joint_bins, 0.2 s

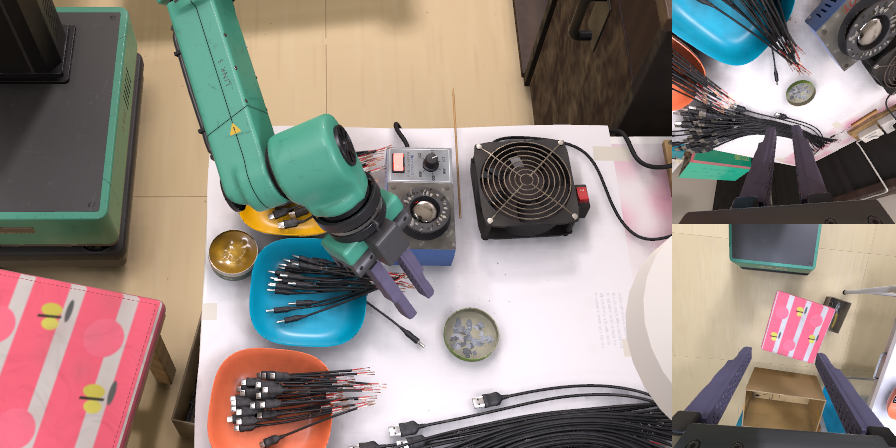R joints 114 6 -87 87 114 -96 82, 420 72 219, 0 0 -100, 0 100 0, 80. L joints -58 130 23 51 106 -52 41, 538 648 139, 27 46 -85, -74 66 12, 19. Torso joints 429. Camera 925 549 1100, -44 1 -90, 1 100 1

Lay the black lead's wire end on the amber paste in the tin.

129 128 128 128 129 128 128 255 130 129 125 129 129 128 128 60 112
